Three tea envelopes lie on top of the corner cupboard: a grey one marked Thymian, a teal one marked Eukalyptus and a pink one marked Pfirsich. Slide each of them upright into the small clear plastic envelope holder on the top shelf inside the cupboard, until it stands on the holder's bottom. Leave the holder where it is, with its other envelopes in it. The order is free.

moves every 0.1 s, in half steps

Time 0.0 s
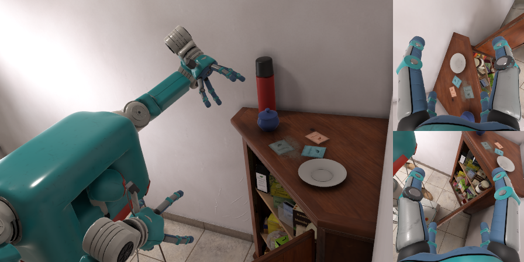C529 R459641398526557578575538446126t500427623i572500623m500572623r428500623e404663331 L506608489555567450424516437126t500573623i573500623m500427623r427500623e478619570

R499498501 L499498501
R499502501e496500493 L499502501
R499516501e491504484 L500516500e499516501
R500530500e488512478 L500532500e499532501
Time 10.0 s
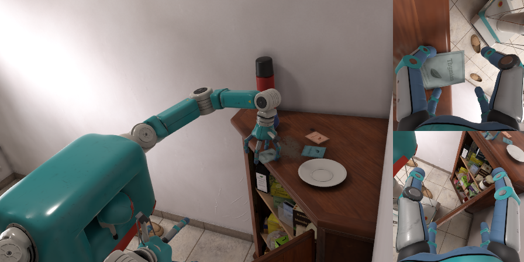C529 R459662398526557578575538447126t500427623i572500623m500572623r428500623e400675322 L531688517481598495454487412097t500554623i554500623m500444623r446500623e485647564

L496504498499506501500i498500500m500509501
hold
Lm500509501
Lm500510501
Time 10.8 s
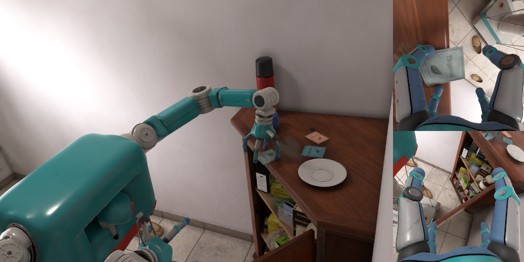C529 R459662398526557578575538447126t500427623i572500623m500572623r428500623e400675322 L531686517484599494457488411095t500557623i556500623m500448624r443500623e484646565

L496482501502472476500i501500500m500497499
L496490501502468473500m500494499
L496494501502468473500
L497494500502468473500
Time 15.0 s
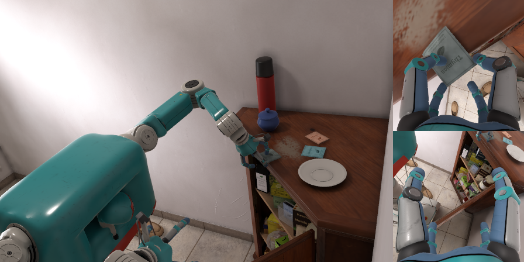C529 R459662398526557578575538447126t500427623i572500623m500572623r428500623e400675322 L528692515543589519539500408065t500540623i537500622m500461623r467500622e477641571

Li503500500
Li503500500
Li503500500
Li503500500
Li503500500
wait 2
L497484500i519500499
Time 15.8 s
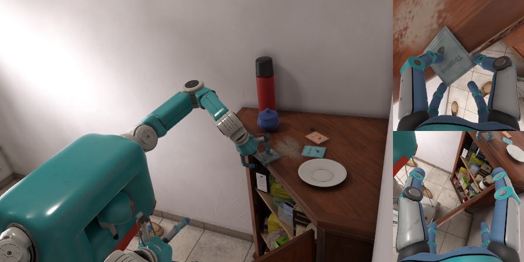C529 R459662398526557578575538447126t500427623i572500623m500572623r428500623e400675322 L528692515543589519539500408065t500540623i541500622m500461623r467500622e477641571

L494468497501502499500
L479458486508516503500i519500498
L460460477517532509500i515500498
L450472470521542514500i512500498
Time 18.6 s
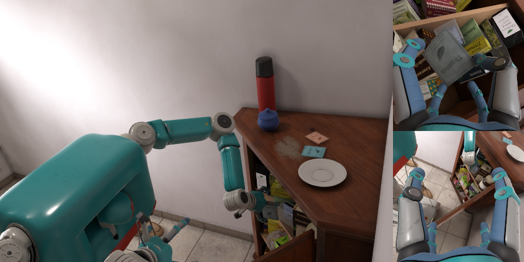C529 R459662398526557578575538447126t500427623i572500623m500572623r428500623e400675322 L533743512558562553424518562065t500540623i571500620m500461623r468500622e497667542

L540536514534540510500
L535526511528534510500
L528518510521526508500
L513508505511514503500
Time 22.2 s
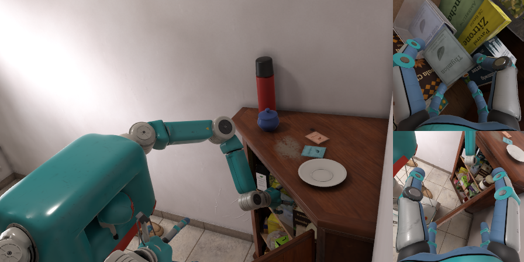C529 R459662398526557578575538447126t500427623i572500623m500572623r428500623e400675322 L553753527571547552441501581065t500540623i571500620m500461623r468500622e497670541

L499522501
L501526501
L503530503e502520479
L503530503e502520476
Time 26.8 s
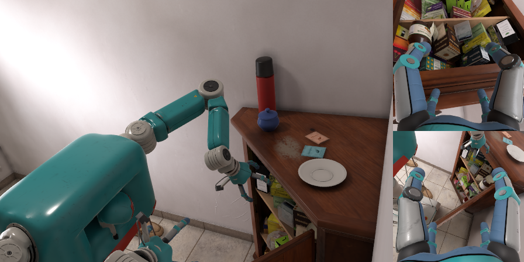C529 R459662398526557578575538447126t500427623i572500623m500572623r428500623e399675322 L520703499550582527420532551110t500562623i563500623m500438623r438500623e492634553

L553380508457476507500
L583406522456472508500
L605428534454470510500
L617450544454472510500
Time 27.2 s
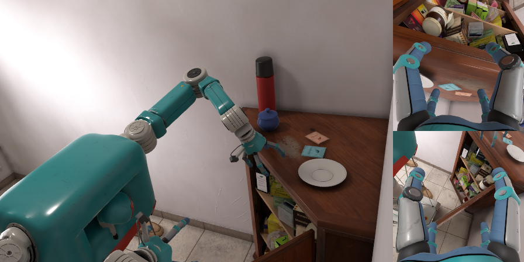C529 R459662398526557578575538447126t500427623i572500623m500572623r428500623e399675322 L536682503541591508410539522110t500562623i563500623m500438623r438500623e482626563

L621466552453474511500
L622484559450474508500
L615498563452476504500
L595504556459480500500
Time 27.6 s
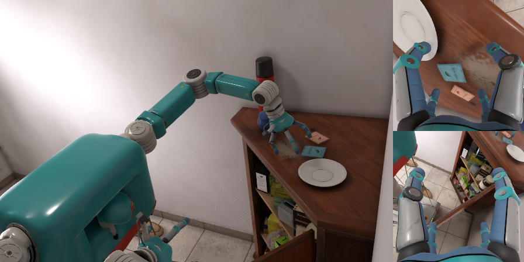C529 R459662398526557578575538446126t500427623i572500623m500572623r428500623e399675322 L562679514536592483407535491110t500562623i563500623m500438623r438500623e482628563

L568506541470484497500
L537502523485490498500
Le506498495
hold
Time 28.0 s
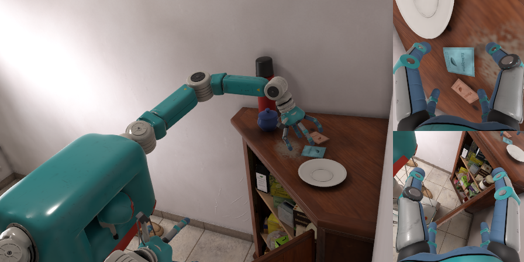C529 R459662398526557578575538447126t500427623i572500623m500572623r428500623e399675322 L572680519538588473408533479110t500562623i563500623m500438623r438500623e484630562

hold
L515502489
L536504477501500501500
L558506463501502504500
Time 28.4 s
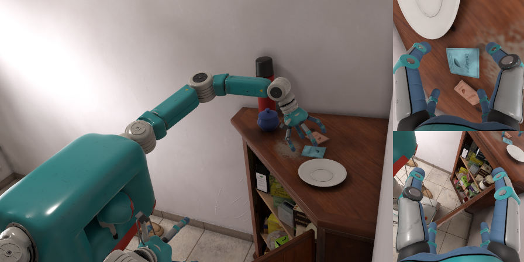C529 R459662398526557578575538447126t500427623i572500623m500572623r428500623e399675322 L575680516538589473408533479110t500562623i563500623m500438623r438500623e488631558

L570508457503500503500
L564512460503500503500
L546516471
L525516485
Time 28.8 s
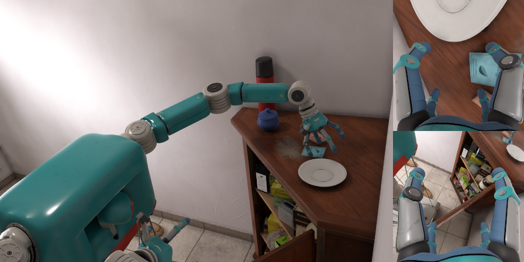C529 R459662398526557578575538447126t500427623i572500623m500572623r428500623e399675322 L588684508535590474407531480110t500562623i563500623m500438623r438500623e499637542

L509512498
hold
L499500501
hold
hold
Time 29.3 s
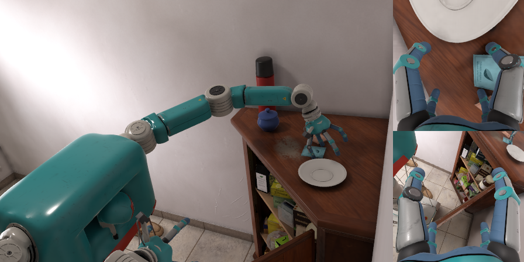C529 R459662398526557578575538447126t500427623i572500623m500572623r428500623e399675322 L590686508536590474407531480110t500562623i563500623m500438623r438500623e500638540

hold
hold
hold
L497496503
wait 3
L496500501t500493500i495500500m500505500r506500500
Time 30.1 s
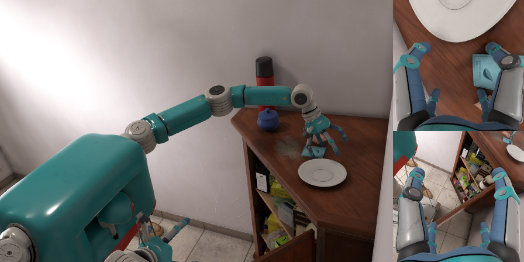C529 R459662398526557578575538447126t500427623i572500623m500572623r428500623e399675322 L589686508536590474407531480110t500562623i563500623m500438623r438500623e500638540

L494504503
L494506505i495500500m500505500r506500500
L494506505t500498500i495500500m500504500r504500500
Lr501500500
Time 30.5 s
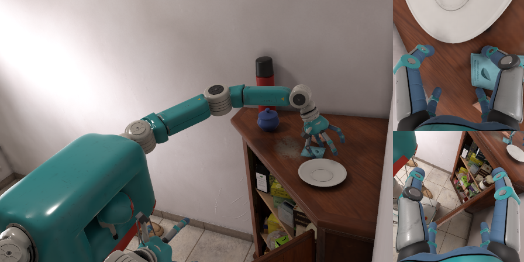C529 R459662398526557578575538447126t500427623i572500623m500572623r428500623e399675322 L588686508536590474407531480097t500555623i556500623m500444623r444500623e499638542

Lt500499500
Lt500501501i496500501m500504501r506500501
Lt500498501i492500501m500508501r510500501
L497506503
L489504500499506496500t500496500i494500500m500507500r511500501
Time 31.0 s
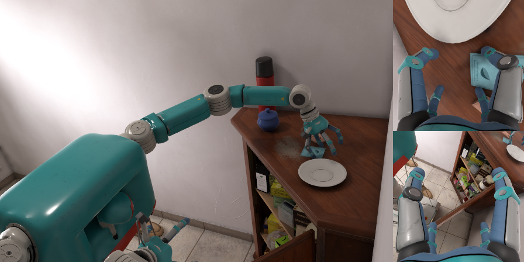C529 R459662398526557578575538447126t500427623i572500623m500572623r428500623e399675322 L588686508536590474407531480089t500554624i548500624m500452624r445500623e499638542

L476504498496510493500t500497500i497500500m500503500r509500501
L455504501495500491500t500497500i501500500m500499500r507500501
L438504503496484496500i503500500m500497500r505500501
L433506504499474499500t500498500m500496499r505500500
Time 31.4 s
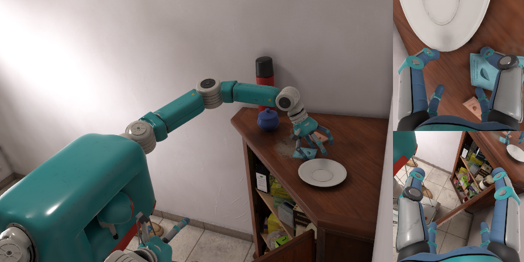C529 R459662398526557578575538447126t500427623i572500623m500572623r428500623e399675322 L578686509541587473410535475088t500554623i549500624m500452624r445500623e493635553

L440506503499468501500i503500499r504500500
L449506504500464503500t500499500m500497500
L452506504500462503500t500498500i498500499m500502500r509500500
L452506504500464503500i498500500
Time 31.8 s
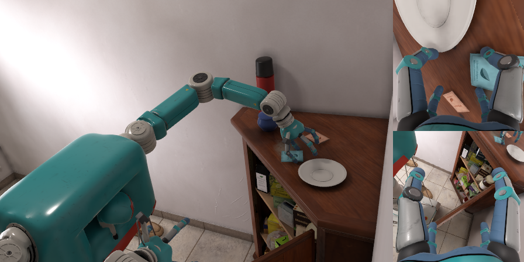C529 R459662398526557578575538447126t500427623i572500623m500572623r428500623e399675322 L568686509546588485419534453090t500554623i549500623m500450623r445500623e486631560

L452506504499464501500t500499500i503500500m500498500r503500501e481484515
L452506504499464501500
L452506504500464503500i499500500m500501500r508500501
L450506505500462503500
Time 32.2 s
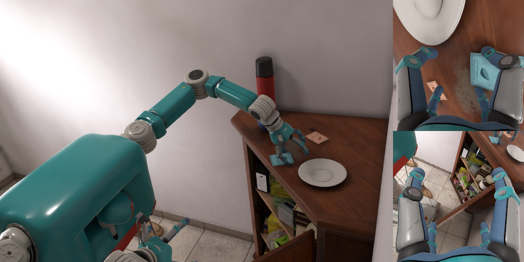C529 R459662398526557578575538447126t500427623i572500623m500572623r428500623e400675322 L559686510547588497433534434091t500555623i551500623m500450623r446500623e483628563

L452506504500462503500r507500500
L457508504500470503500i503500500m500497500r501500500
L467508503500478503500
L480506502499488501500i499500500m500501500r507500500
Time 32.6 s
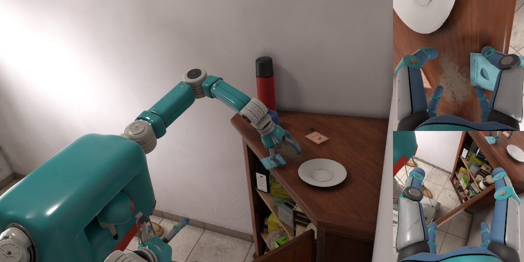C529 R459662398526557578575538447126t500427623i572500623m500572623r428500623e399675322 L551686511546589506447533422093t500555623i552500623m500449623r446500623e482627564

L490506501
L496506501500498500500
hold
Li504500500m500496500r501500501
L497504500t500498500i504500500
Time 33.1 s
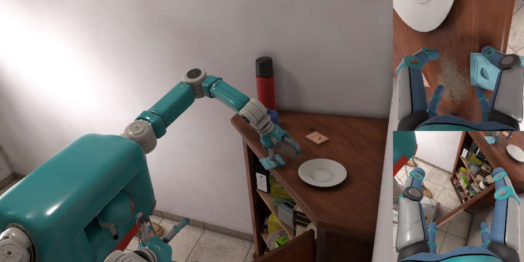C529 R459662398526557578575538447126t500427623i572500623m500572623r428500623e399675322 L551686511546589506448533421091t500555623i550500623m500451623r446500622e481627564

L497488500t500499501i504500500m500495500r500500501
L494472500500498500500t500501501i504500500m500495500r498500501
L489464500493488498500t500502500i505500500m500495500r498500500
L480470496489476497500r497500500
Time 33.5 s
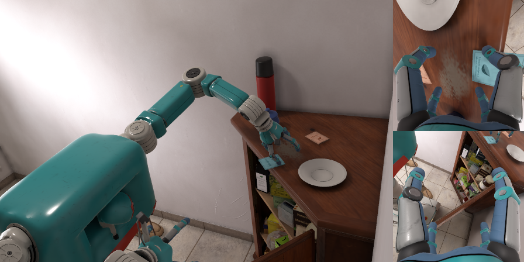C529 R459662398526557578575538447126t500427623i572500623m500572623r428500623e400675322 L550682511546589507451531419098t500556623i555500623m500445623r444500623e481626564

L473482495486466497500
L470494495483464497500
L470500495483464497500
L469502496483464497500
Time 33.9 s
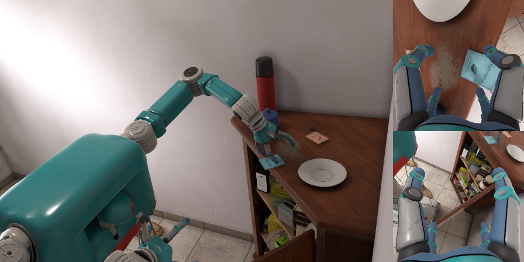C529 R459662398526557578575538447126t500427623i572500623m500572623r428500623e400675322 L544680510546588508474522406101t500558623i557500623m500443623r443500623e479625565

L472500496483464497500
L472500496483462497500
L470500495482462495500
L468504494483464497500
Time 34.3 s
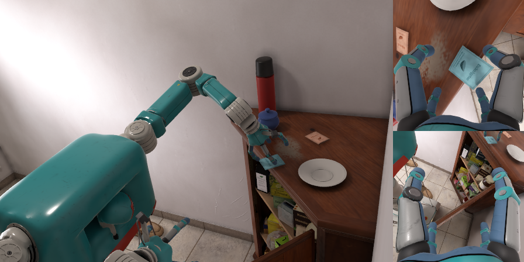C529 R459662398526557578575538447126t500427623i572500623m500572623r428500623e400675322 L538681509546588510502511401101t500558623i557500623m500443623r443500623e478625566

L465514494482464498500
L463526493485468498500
L469534493490480498500
L479536495
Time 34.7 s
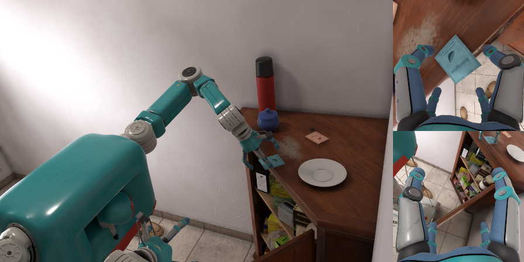C529 R459662398526557578575538447126t500427623i572500623m500572623r428500623e400675322 L531686507546588511523500403101t500558623i557500623m500443623r443500623e478626567

L489522497
hold
L499498501
hold
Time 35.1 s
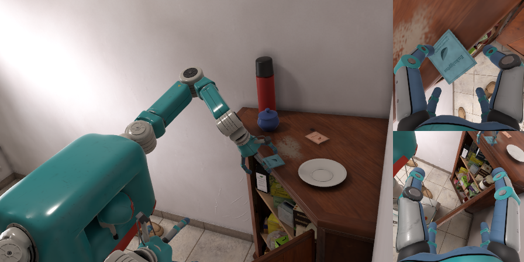C529 R459662398526557578575538447126t500427623i572500623m500572623r428500623e400675322 L530689507545588511524500403101t500558623i557500623m500443623r443500623e478627567

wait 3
L500498500
hold
L500498500
hold
hold
L499508501t500492500i495500500m500504500r504500500
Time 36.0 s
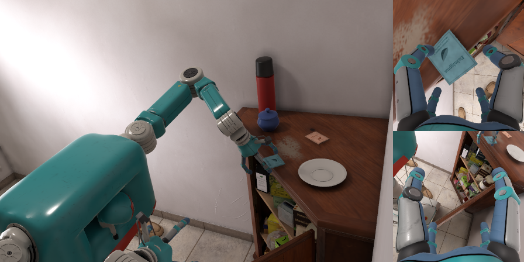C529 R459662398526557578575538447126t500427623i572500623m500572623r428500623e399675322 L530689507545588511524500403101t500558623i557500623m500443623r443500623e478627567

L497516503500502500500
L497512503i495500500m500504500r505500500
Lt500499500i495500500m500504500r505500500
Li496500500m500504500r505500500
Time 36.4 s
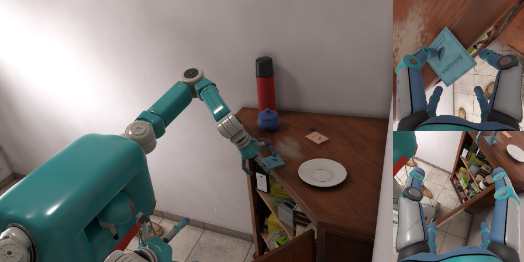C529 R459662398526557578575538447126t500427623i572500623m500572623r428500623e399675322 L530692507545588510523500403088t500550623i550500623m500449623r449500623e478627567

Lt500499500i497500500m500504500r504500500
Lt500498500m500503500
Lt500497500i493500500m500506500r507500500
Li492500500m500506500
Lt500494500i493500500m500507500r507500500
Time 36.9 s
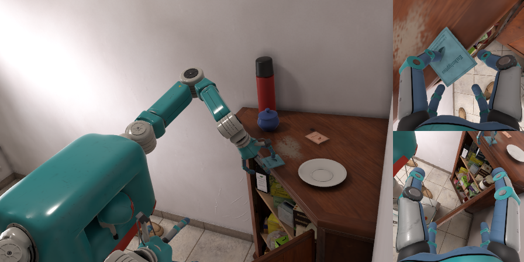C529 R459662398526557578575538447126t500427623i572500623m500572623r428500623e399675322 L530692507545588510523500403079t500547623i543500623m500455623r456500623e478627567

Lt500489500i495500500r505500500
Lt500493500i495500500m500505500r505500500
Lt500495500i496500500m500505500r505500500
Lt500499500i498500500m500502500r502500500
Lt500496499i495500499m500506499r505500499
hold
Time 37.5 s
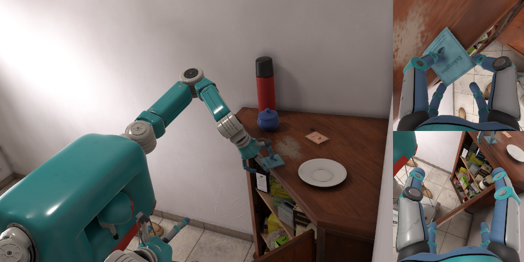C529 R459662398526557578575538447126t500427623i572500623m500572623r428500623e399675322 L530692507545588510523500403066t500539623i536500623m500460623r464500623e478627567

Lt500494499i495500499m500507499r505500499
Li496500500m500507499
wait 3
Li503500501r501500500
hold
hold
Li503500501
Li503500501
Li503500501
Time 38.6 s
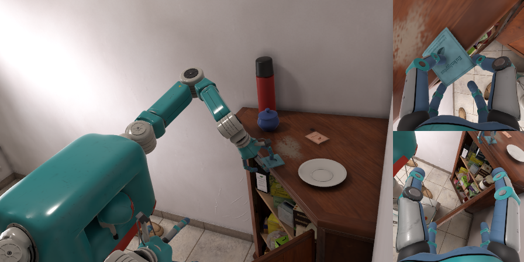C529 R459662398526557578575538447126t500427623i572500623m500572623r428500623e399675322 L530692507545588510523500403065t500538623i537500625m500460623r468500622e478627567

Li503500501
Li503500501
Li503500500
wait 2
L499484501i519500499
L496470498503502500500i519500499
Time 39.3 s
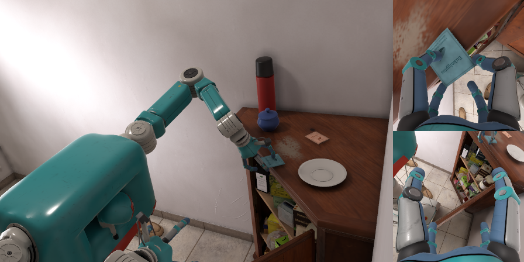C529 R459662398526557578575538447126t500427623i572500623m500572623r428500623e399675322 L530690507545588511523500403065t500538623i549500625m500460623r468500622e478627567

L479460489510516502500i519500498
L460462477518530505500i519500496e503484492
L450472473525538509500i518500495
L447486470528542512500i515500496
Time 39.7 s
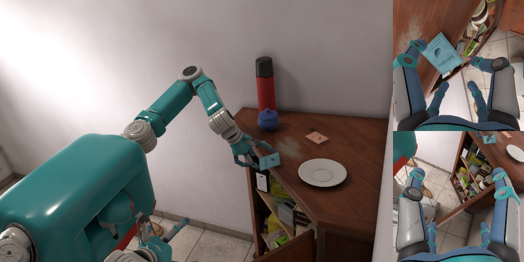C529 R459662398526557578575538447126t500427623i572500623m500572623r428500623e399675322 L522684503544589513500515401054t500534622i571500621m500466622r468500622e479624565

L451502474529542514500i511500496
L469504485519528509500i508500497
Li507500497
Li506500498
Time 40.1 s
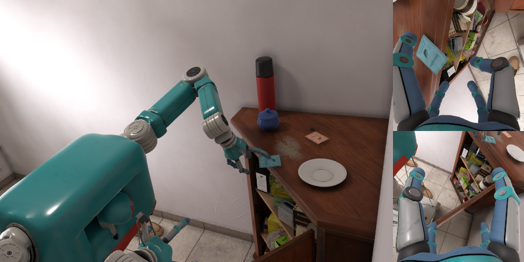C529 R459662398526557578575538447126t500427623i572500623m500572623r428500623e399675322 L517685500542590516483525405053t500534622i582500617m500467622r468500622e482625562

L499498501500500500500i505500498
Li505500498
L501498504497500500500t500515501i466500507m500485501r483500501
L508498509493498498500t500520501i467500508m500480501r479500501
L516496518489496497500i474500504
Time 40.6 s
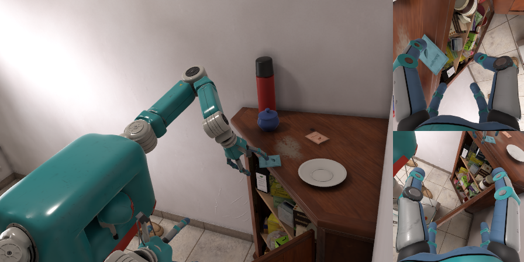C529 R459662398526557578575538447126t500427623i572500623m500572623r428500623e399675322 L517685501542590515483523404076t500546623i562500623m500456624r456500624e481625563

L523496525485496495500
L528498531482496495500t500502500
L527498532480496496500
L527498529480496496500
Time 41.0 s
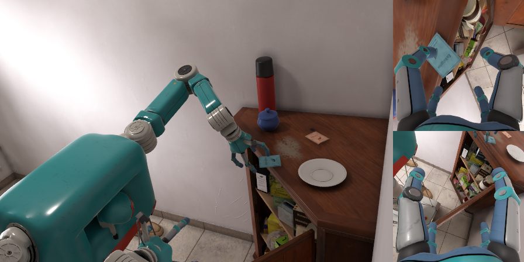C529 R459662398526557578575538447126t500427623i572500623m500572623r428500623e399675322 L523685506544590505487511402092t500553623i553500623m500447623r447500623e473624570

L526500528482496495500
L523506525485498495500
L515512516489498497500
L505514506
